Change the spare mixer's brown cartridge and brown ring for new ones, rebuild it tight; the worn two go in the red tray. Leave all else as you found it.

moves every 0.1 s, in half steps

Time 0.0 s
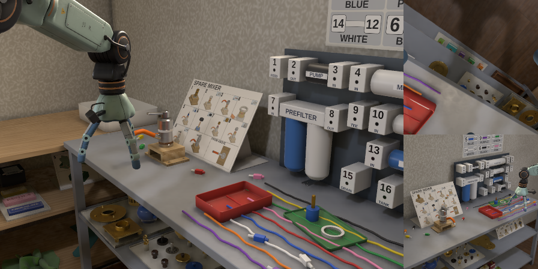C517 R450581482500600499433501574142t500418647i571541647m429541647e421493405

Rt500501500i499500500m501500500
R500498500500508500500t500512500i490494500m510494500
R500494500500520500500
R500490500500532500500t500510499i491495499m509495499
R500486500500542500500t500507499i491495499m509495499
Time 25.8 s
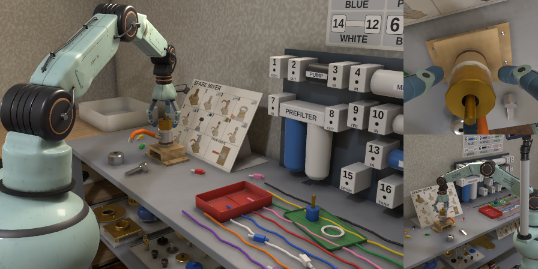C517 R465600627500600500490500401068t500458647i536521646m464521646e440507549

hold
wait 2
Rt500506500i495497500m505497500
Rt500512500i490494500m510494500
Rt500512500i490494500m510494500
Rt500504500m507497500
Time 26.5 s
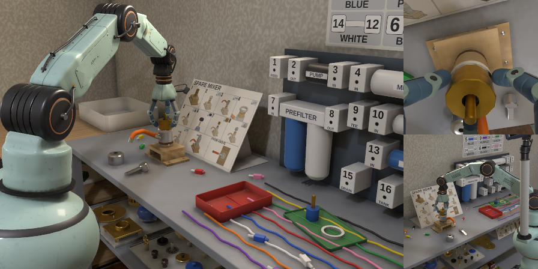C517 R464600627500600500490500401050t500468647i529517646m471516647e440507549

Rt500507497i492495497m509495497
Rt500519492i478487489m523487489
Rt500530485i466480478m535480478
Rt500530485i465480477m536480477
R500498500500498500500m535480478
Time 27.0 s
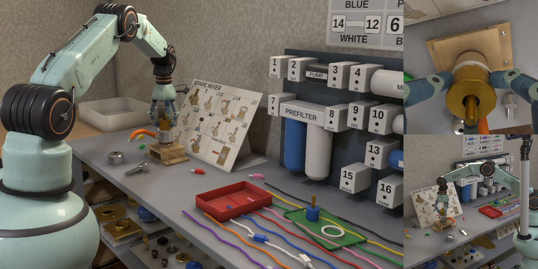C517 R464601627500600500490500400045t500470645i526516645m474515646e440507549

R500498500500490500500i465479478
R500498500500478500500
R500496500500460500500i466478478
R500496500500442500500
R500496500501420499500
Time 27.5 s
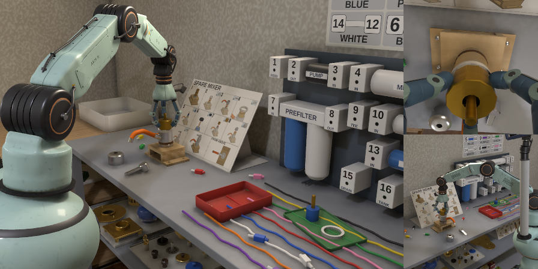C517 R464601627500600500528500404045t500470645i526516645m474515646e440507549

R500496500501404499500
R501494499501398499500
R501494499500396500500
R500494500500396500500
R500492500502396499500
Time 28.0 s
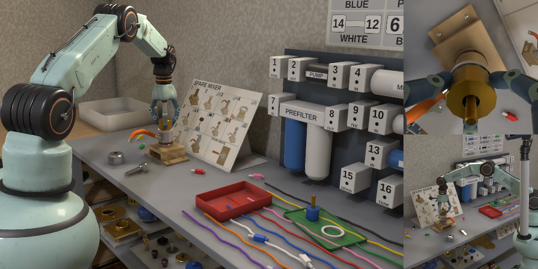C517 R464600627500600500595500469045t500470645i526516645m474515646e440507549

R500492500502396499500
R500494500500394500500
R500494500500396500500
R500492500501396499500
R500494500501396499500
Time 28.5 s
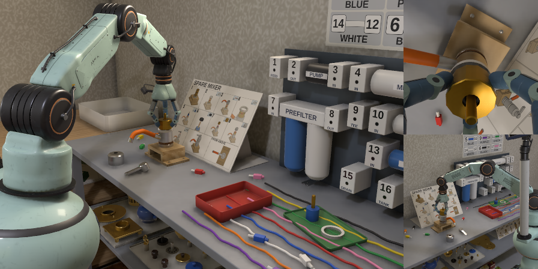C517 R464600627500600500578500563045t500470645i526516645m474515646e440506549

R500494500500396500500
R501494501500396500500
R500494500500396500500
R500494500501396499500
R500494500501396499500t500529486i467477477m535480477
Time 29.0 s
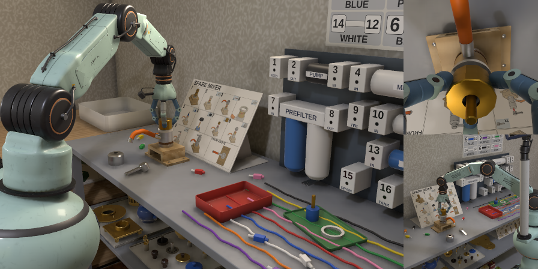C517 R464600627500600500490500599045t500470645i526516645m474515646e440506549

R500494500500396500500
R500494500500396500500
R500494500500396500500
R500494500500396500500
R500494500501398499500
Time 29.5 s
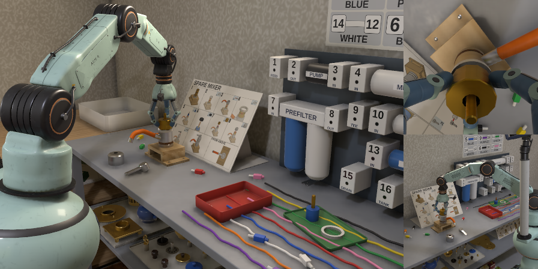C517 R465600627500600500411500545045t500470645i527515645m474515646e440507549

R500494500501396499500
R500494500500396500500
R500494500500396500500
R500494500500396500500
R500494500502396499500
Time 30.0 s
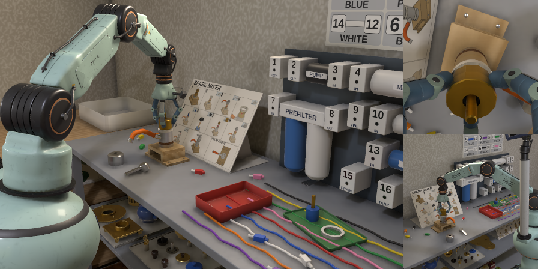C517 R464600627500600500413500450045t500470645i527515645m474515646e440507549

R500494500502396499500
R500494500500402500500
R500494500500440500500
hold
hold
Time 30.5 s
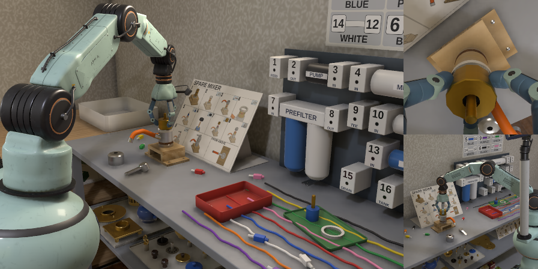C517 R464600627500600500454500411045t500470645i527515645m474515646e440507549

R500494500500500500500
Rt500522491i473482485m527483485
R501496499500502500500t500508498i490493497m510494497
R501498499500506500500t500499500i501500500m499500500
R502500499500510500500t500497500i502501500m498501500
R502500499500520500500t500496500i503502500m497502500
R499500498500554500500
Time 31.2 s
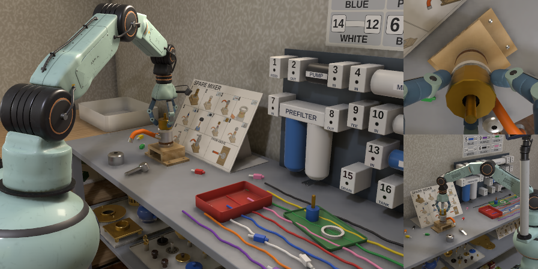C517 R465600627500600500446500416052t500466646i529517646m471517646e440506549

R499502499500590500500
R500502500500606500500i501501500m498500500
R500500500499608501500t500499500i502501500m498501500
R500500500500608503500t500498500m498501500
R500502500500608500500
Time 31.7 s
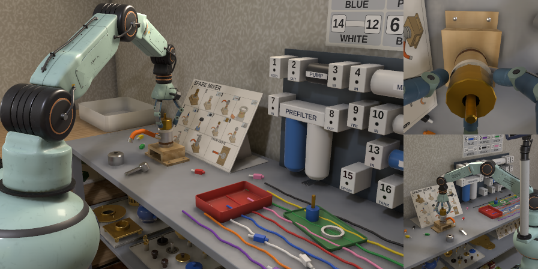C517 R465600627500600500400500496057t500464646i532518646m468518646e440506549

R500500500500608500500
R500500500500608500500
R500500500498610501500t500499500m499500500
R500500500500610503500
R500500500501608501500
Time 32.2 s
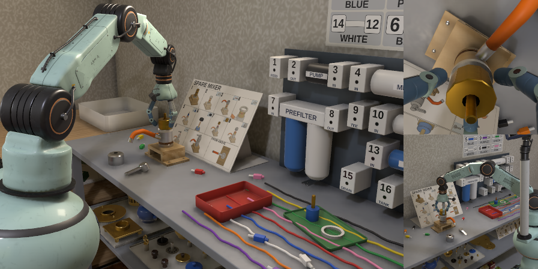C517 R464600627500600500438500578059t500462646i532518646m467519646e440507549

R500500500500606500500
R500500500499608501500
R500500500500610500500
R500500500500608500500
R500498500501608501500
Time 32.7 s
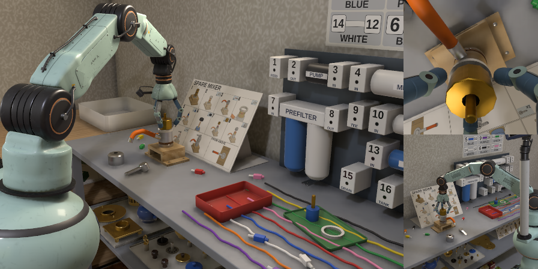C517 R464600627500600500545500589059t500462646i532518646m467519646e440507549

R500500500501608501500
R500500500500608500500
R500500500499608501500
R500500500500608503500
R500500500500610500500
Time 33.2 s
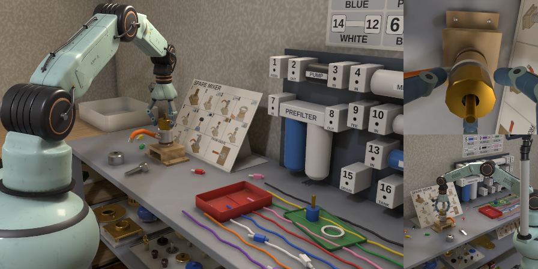C517 R464600627499600500600501507059t500462646i532518646m467519646e441507549

R500500500500610500500
R500500500500608500500
R500500500500608500500
R500500500500608500500
R500500500500610500500
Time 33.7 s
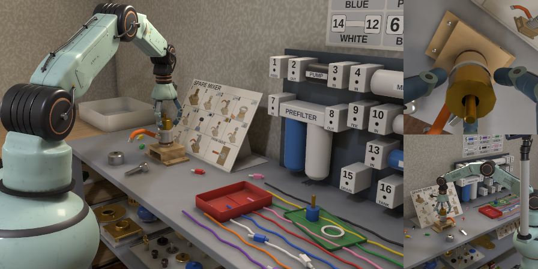C517 R464600627500600500556500417059t500462646i532518646m467519646e440507549

R500500500500610500500
R500500500501600501500
R500500500500562500500
R500500500500520500500
hold
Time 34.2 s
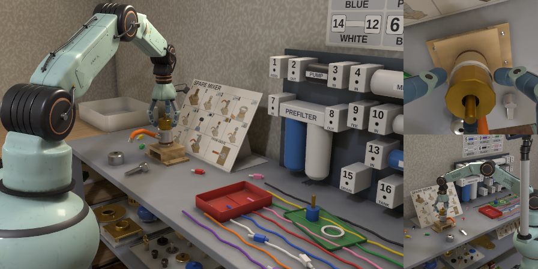C517 R464600627500600500490500401059t500462646i532518646m467519646e440506549

hold
R500500500500496500500t500505500i496497500m505497500
R500500500500488500500t500511500i491495500m510495500
R500498500500452500500t500505500i497498500m504498500
R500498500500416500500t500506498i490494497m510494497
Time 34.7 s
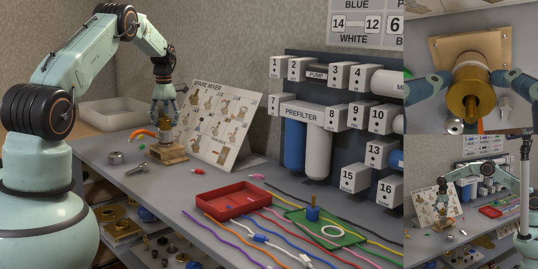C517 R464600627500600500507500400049t500468647i528517647m472516647e440506549

R500498500499402499500t500518493i476485488m525487488
R502498499499398498500t500528487i464479478m537481477
R500496500500396500500t500529486i464479476m538481476
R500496500500398500500
R502496499502398499500
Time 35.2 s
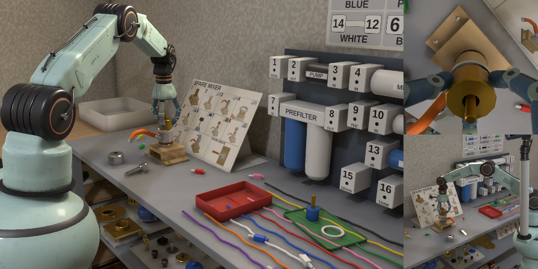C517 R464600627500600500586500449045t500470645i526515646m473514646e440507549

R502494499502398499500
R502494499500398500500
R500494500500396500500
R500494500500398500500
R502494499500398500500
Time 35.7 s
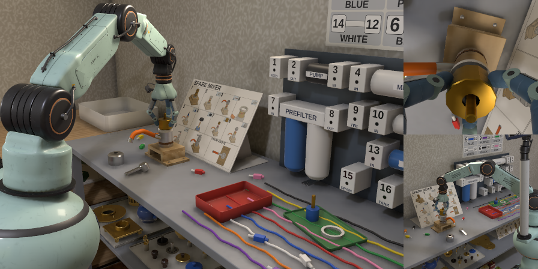C517 R464600627500600500590500543045t500470645i526515646m473514646e440506549

R501494499501396499500
R500494500501396499500
R500494500500398500500
R500494500500398500500
R500494500501398499500
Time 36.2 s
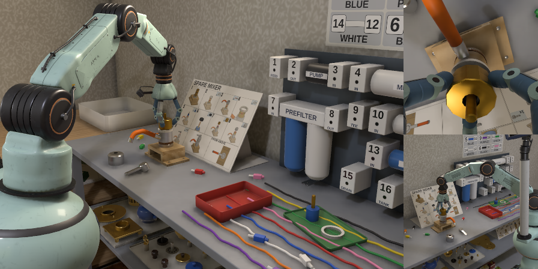C517 R464600627500600500515500599045t500470645i527515646m473514646e440506549

R500494500501398499500
R500494500500396500500
R500494500500396500500m537483476
R500494500501398499500
R500494500501398499500
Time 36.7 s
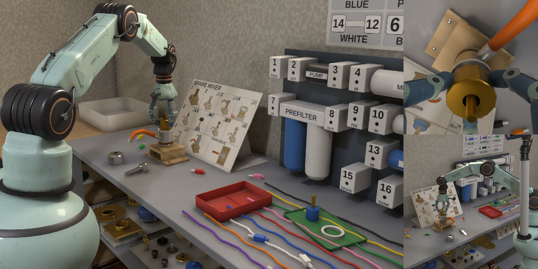C517 R465600627500600500426500568045t500470645i527515646m474515646e440506549

R500494500501398499500
R500494500500398500500
R500494500500398500500
R500494500501398499500
R499494499501398499500
